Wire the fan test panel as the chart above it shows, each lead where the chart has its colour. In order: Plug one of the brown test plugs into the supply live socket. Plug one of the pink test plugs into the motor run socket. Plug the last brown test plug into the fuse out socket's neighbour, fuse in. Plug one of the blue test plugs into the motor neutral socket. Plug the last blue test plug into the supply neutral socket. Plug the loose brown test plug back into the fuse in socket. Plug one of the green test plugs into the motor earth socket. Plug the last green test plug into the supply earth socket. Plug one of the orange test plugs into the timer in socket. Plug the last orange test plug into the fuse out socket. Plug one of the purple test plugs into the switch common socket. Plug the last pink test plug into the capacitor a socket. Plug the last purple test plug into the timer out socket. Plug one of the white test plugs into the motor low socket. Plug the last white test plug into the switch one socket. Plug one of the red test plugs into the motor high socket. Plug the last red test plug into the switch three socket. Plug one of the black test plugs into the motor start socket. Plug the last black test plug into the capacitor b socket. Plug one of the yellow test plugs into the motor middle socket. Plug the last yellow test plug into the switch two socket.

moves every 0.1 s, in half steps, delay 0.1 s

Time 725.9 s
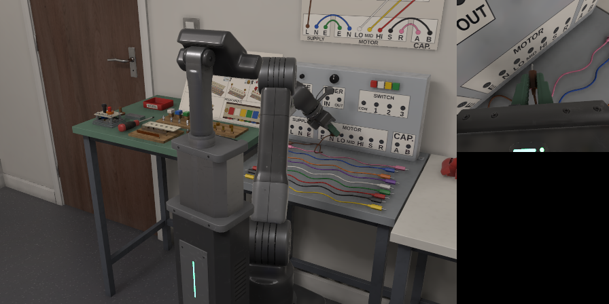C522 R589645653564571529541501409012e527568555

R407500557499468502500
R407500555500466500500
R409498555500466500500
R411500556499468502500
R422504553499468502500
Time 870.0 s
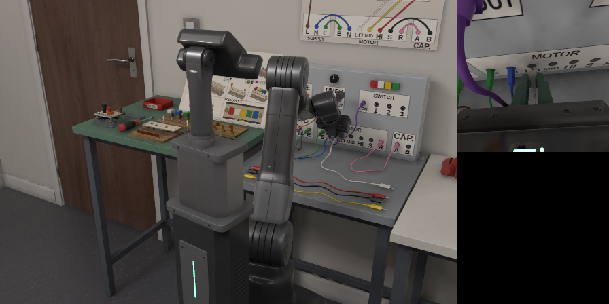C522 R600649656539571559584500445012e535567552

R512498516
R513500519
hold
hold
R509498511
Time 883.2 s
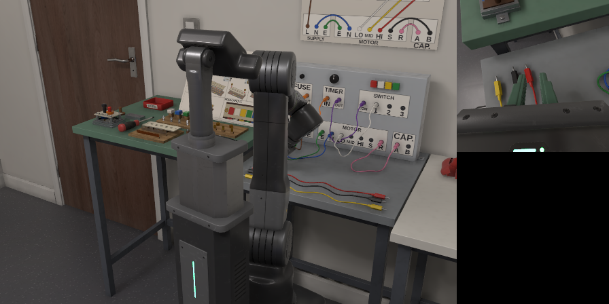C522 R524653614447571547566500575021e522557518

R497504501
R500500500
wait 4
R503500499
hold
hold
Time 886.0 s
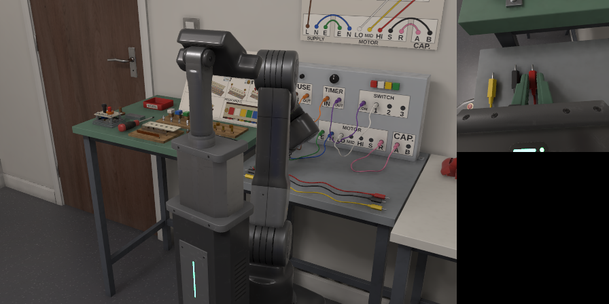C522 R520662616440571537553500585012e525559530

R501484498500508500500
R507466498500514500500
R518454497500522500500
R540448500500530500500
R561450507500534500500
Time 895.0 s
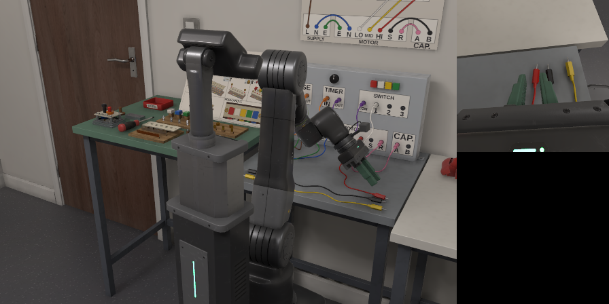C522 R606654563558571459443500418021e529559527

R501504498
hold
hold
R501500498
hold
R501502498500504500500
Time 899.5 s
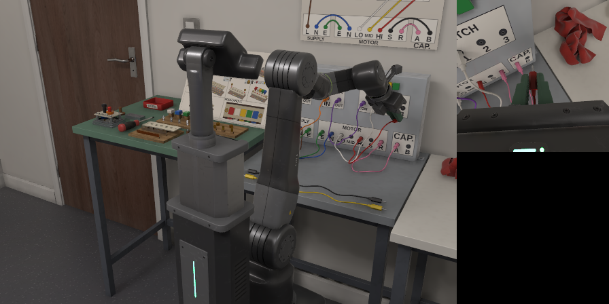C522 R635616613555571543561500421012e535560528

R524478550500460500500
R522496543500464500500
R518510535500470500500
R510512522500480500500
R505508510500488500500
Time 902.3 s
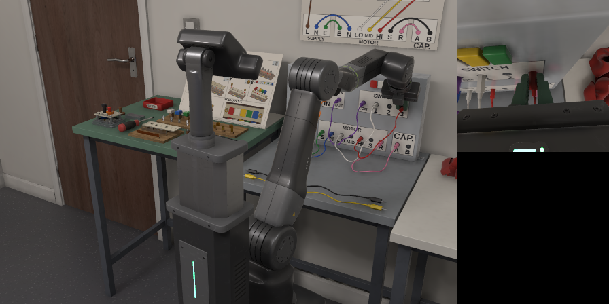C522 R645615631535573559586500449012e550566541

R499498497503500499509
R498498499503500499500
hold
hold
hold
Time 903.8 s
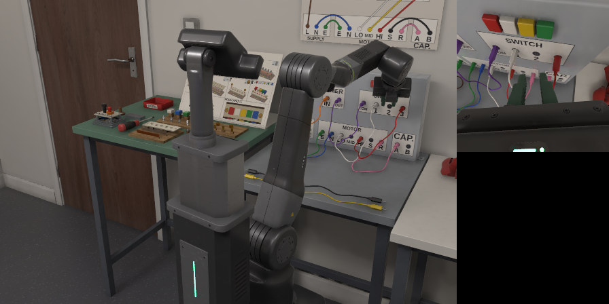C522 R625612625517571568597499477021e540561530

R397530482500470500500
R398532485499470502500
R398534485499472502500
R400536483500472500500
R400536483500470500500
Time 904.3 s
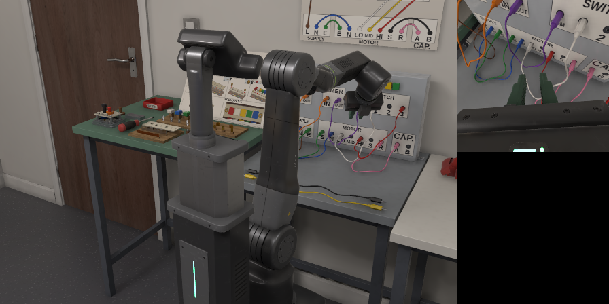C522 R596621620498571570600499504021e528557520

R400536483499470502500
R400536485499472502500
R400538483500472500500
R400538483500470500500
R400536483499470502500
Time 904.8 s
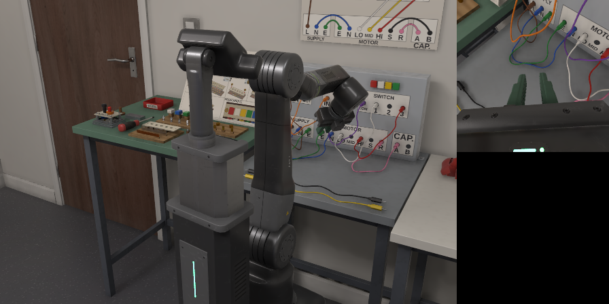C522 R569632616479571567595499531021e521557512

R400538483499472502500
R402536484500472500500
R402536484500470500500
R400536483499470502500
R402538484499472502500
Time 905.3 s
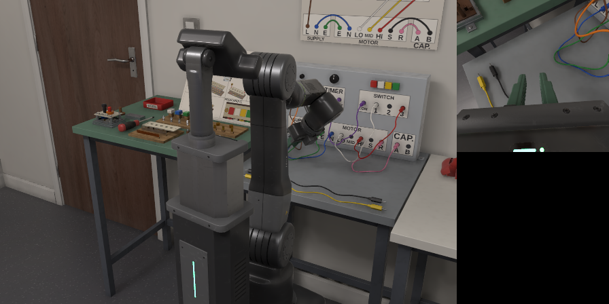C522 R541642611461571559583500556021e518556507

R406538485500472500500
R412538487500470500500
R432538491500474500500
R453534496499478502500
R475524500499484502500
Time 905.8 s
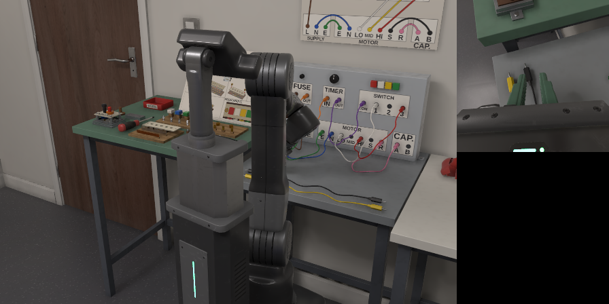C522 R520653608447571547566500575021e519556511

R491514503500492500500
hold
R500500500
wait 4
R503500499
hold
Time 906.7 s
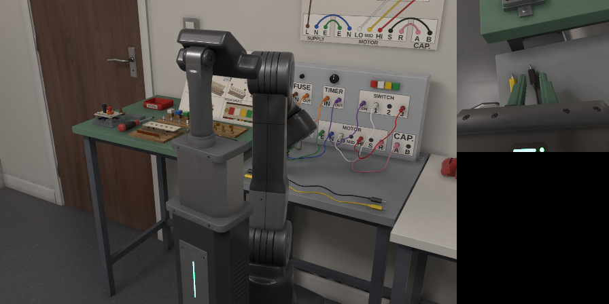C522 R519655608446571545564500577021e520557513

R502500501
hold
hold
R496506501500494500500
R491514503500488500500
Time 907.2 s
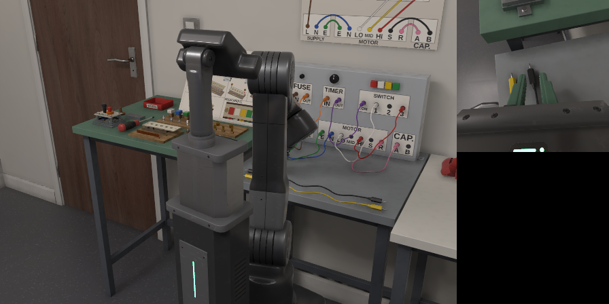C522 R519655609445571544562500578021e520557514

R487524508500484500500
R484530510500482500500
R487526507500488500500
R493514502
R499504497
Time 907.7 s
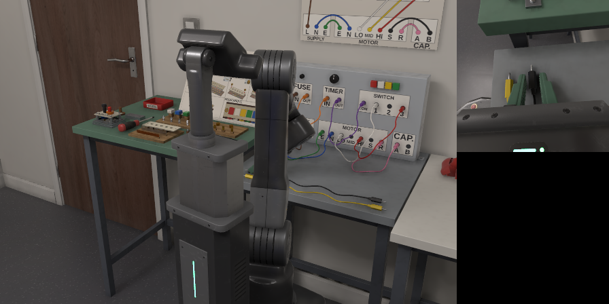C522 R515661611440571538553500585021e523558523

R501502498
hold
R500500500500500500479
hold
hold
hold
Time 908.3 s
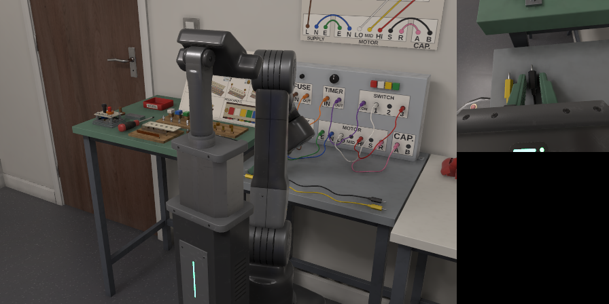C522 R515662611440571538553500585013e523558524

hold
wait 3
R501492498500502500500
R503484497500506500500
R509468497500514500500
R519452500500522500500
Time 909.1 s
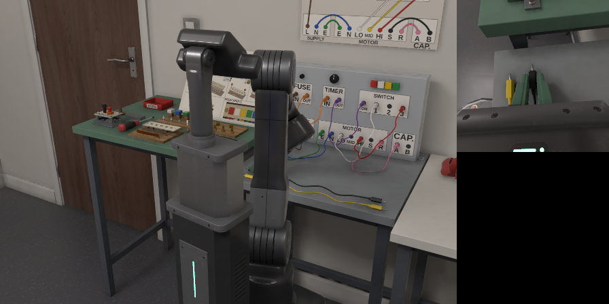C522 R517658610443571541558500582012e521557519

R541448504500530500500
R563450512500534500500
R581454517500536500500
R588458519500538500500
R592458521500538500500
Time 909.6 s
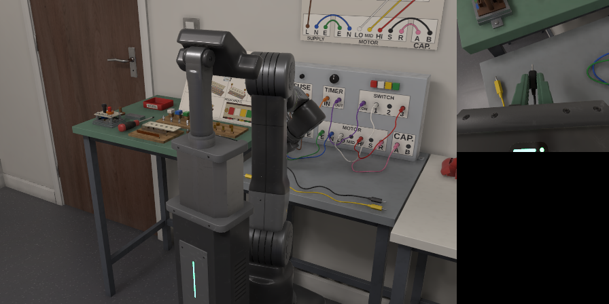C522 R534645614458571557581500559012e519556509

R592458521501538498500
R592458521501538498500
R592458521500538500500
R592460521500538500500
R592460521500538500500
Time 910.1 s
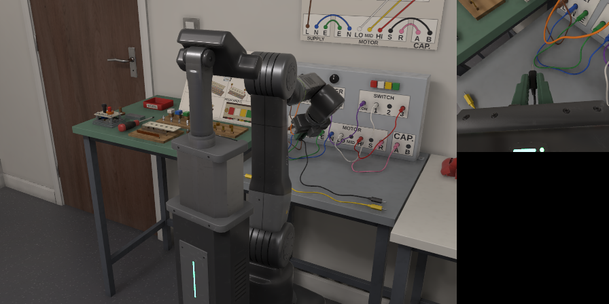C522 R560633620481571568596500527012e520556510

R592458521501538498500
R593458519501538498500
R593458519500538500500
R592460521500538500500
R592460521501540498500
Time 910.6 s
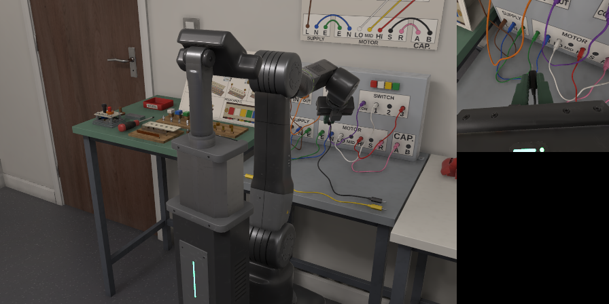C522 R586622626506571570600501491012e523557516

R592462521501540498500
R591468522500538500500
R589480524500536500500
R579506529501534498500
R563534534501528498500
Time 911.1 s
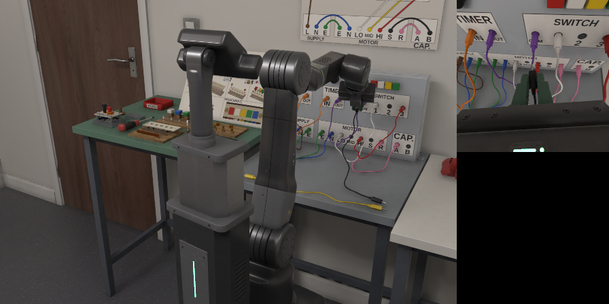C522 R611616632530572563590500457012e531559528

R545566531501518498500
R531590520501510498500
R524598510
R520598502500502500500
R515584498
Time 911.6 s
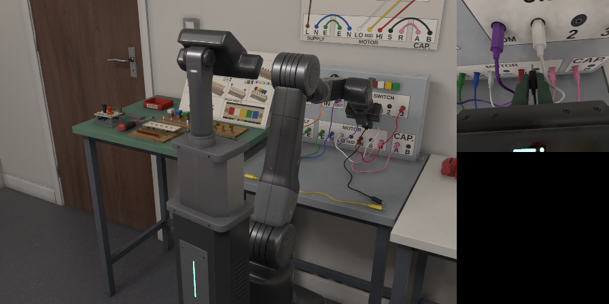C522 R620639638536571560585500448012e539563540

R508564500
R504540501
R501520498
R499506497
hold
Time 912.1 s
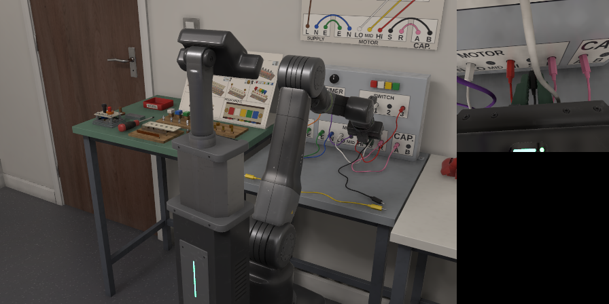C522 R622650638537571560585500448012e542565544

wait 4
R496496499
hold
R499498497
hold
hold
R499498502
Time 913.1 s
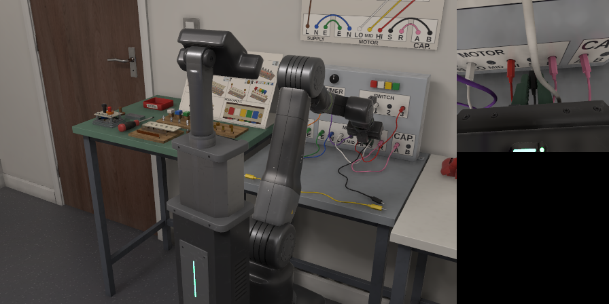C522 R622649638537571560585500448012e542565544

R503498505500502500500
R504498508
R506498508
R506498508
R507500511
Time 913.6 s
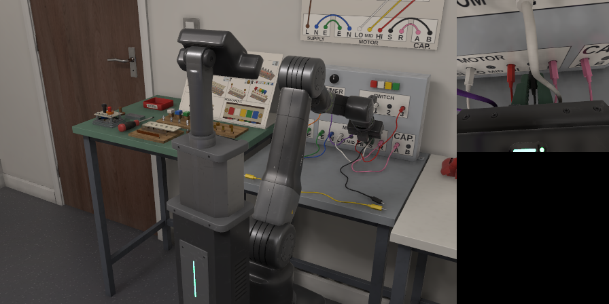C522 R623649640537572559585500447012e543566546

R510498514
R512498516
R512498516
R512498516
R510498514
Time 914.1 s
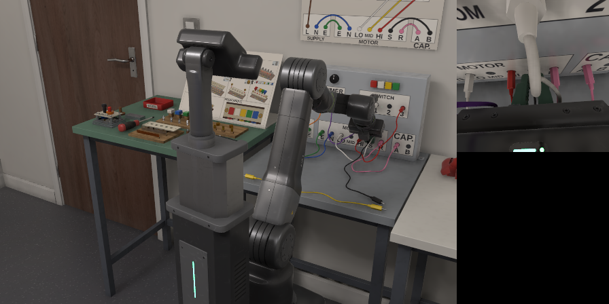C522 R624650643536572559585500447012e545568549

hold
hold
hold
R505498504
R502498501503500499510
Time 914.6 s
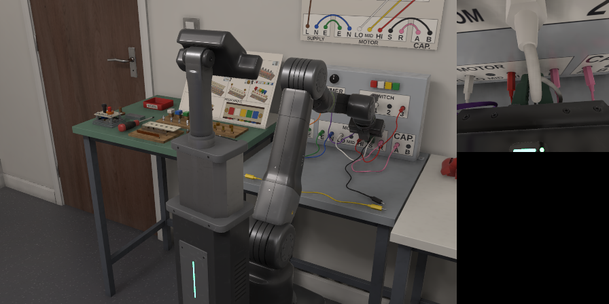C522 R624650643536572559585500447012e545568549

R500498500501500498509
hold
R502498501
hold
hold
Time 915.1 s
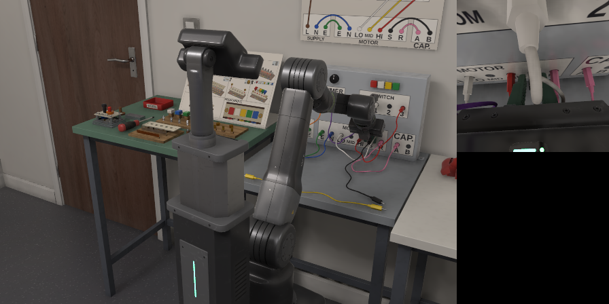C522 R625649644537572559585500447021e545568549

R497498497
R495494494502504501500
R493486489502508501500
R488470477500518500500
R480454464500526500500
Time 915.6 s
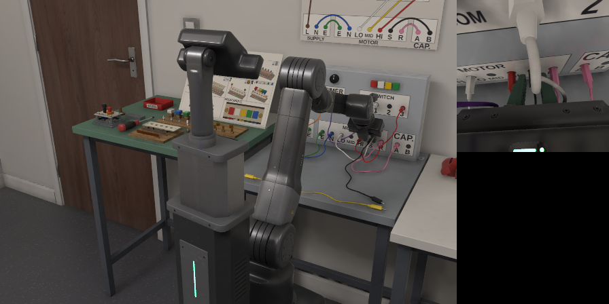C522 R623646641541572556581500441021e542566546

R469442451500532500500
R464434441500536500500
R462428434501538498500
R459428430500538500500
R461436431500538500500
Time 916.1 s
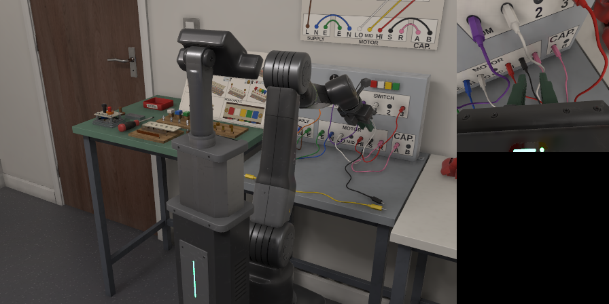C522 R614628625557571540557500418021e529559530

R467450431500540500500
R477478434500540500500
R484504436500538500500
R490522438500538500500
R492530439499538502500
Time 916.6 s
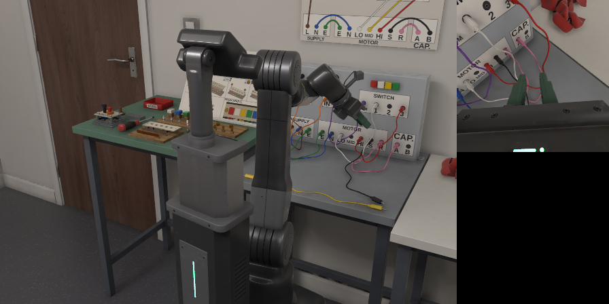C522 R608624606568571517523500403021e524557521

R492534439497538501500
R492534439498538499500
R492534439500538500500
R493532437500538500500
R493532437500538500500
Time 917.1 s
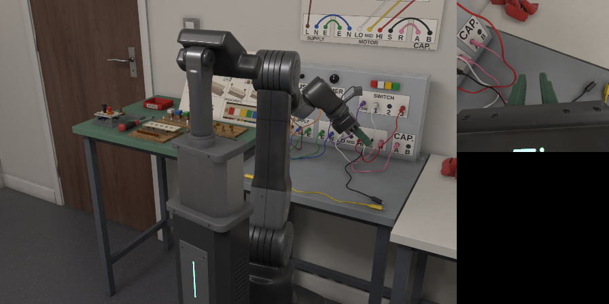C522 R606633589570571491487500401021e524557521

R492532439500538500500
R490532438500538500500
R490534438499538502500
R492534439497538501500
R491532441498538499500
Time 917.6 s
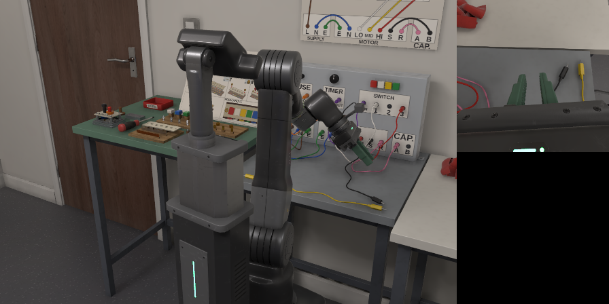C522 R604643572562571466452500412021e525558524

R491532441500538500500
R493534443500538500500
R496536453500534500500
R498532466500528500500
R500524479500520500500
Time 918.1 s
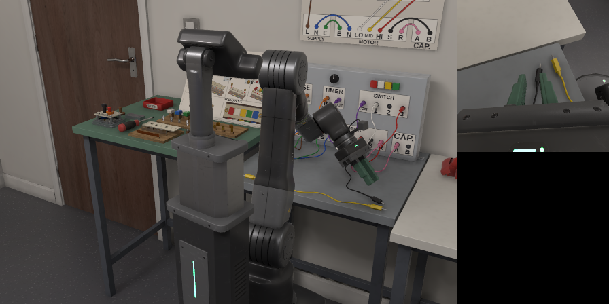C522 R602652559548571448426500432021e529559529

R501514490500512500500
R501506496
hold
hold
hold
R501506496500506500500
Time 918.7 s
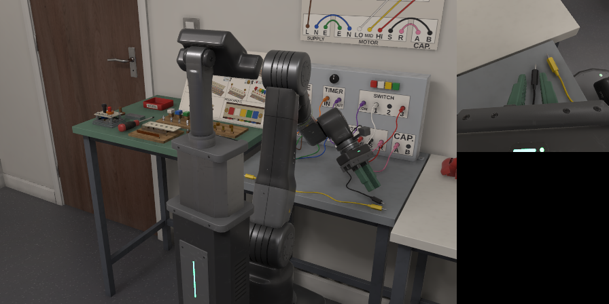C522 R603654557545571446423500436021e531560531

R503514490500512500500
R507524485500516500500
R507528483500518500500
R506524487
R502514492
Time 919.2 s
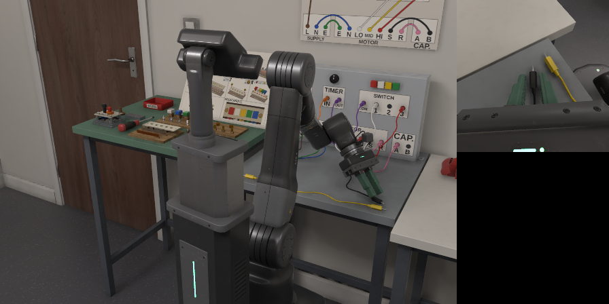C522 R604660554538571440415500447021e536562536

R499506497500500500500
hold
hold
R500498500500500500479
hold
hold
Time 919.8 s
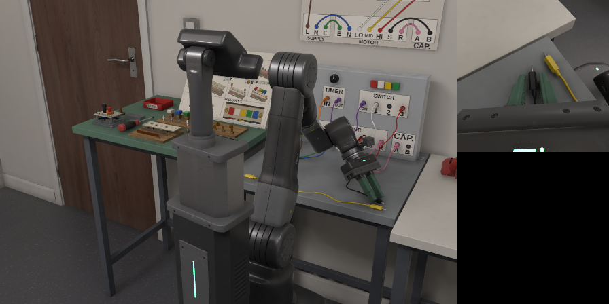C522 R604661554537571440415500447021e536562537

R499500497
hold
hold
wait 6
R500494500500498500500
R500486500500492500500
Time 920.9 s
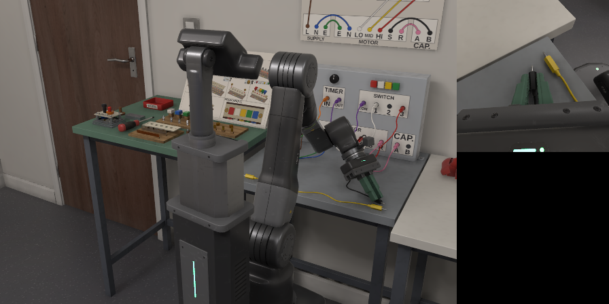C522 R604661554538571440415500447012e536562536

R499470502500484500500
R502456507500474500500
R510454516500468500500
R519458527500466500500
R527464536500464500500
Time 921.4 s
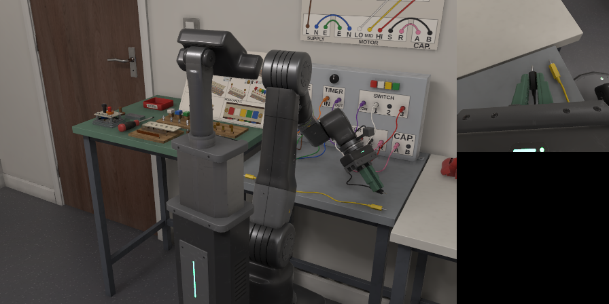C522 R606652557549571450429499430012e530559527

R530468539501462498500
R529468541501462498500
R529468541500462500500
R531470541502462501500
R531470541502462501500
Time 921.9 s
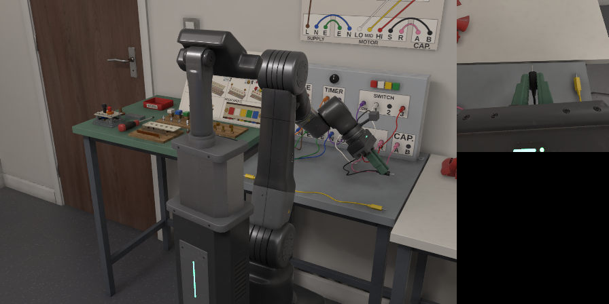C522 R614643568564571470459499409012e527558523

R529470541500462500500
R529470543501464498500
R529470543501464498500
R529468541500462500500
R529468541500462500500
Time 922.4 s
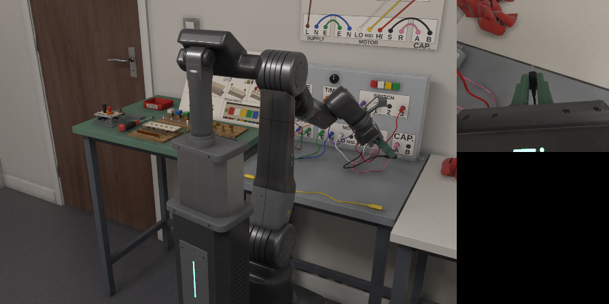C522 R622635580570571495493499400012e527557520

R529468541502462501500
R527470542502462501500
R527470542501464498500
R527470540501464498500
R529468541500462500500
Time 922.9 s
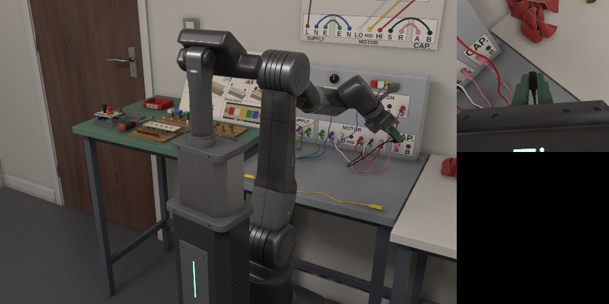C522 R630626592568571520529500404012e528558520

R529468541500462500500
R527470542500462500500
R527470542500462500500
R527472542500464500500
R529476543500462500500
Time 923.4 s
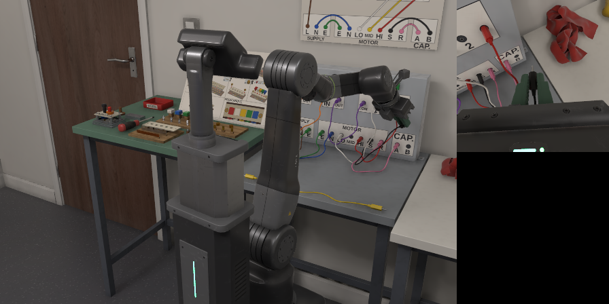C522 R639618604556571543561500421012e534559525

R529484543500462500500
R528504544500466500500
R526528544500470500500
R522558536501480498500
R515582526501488498500
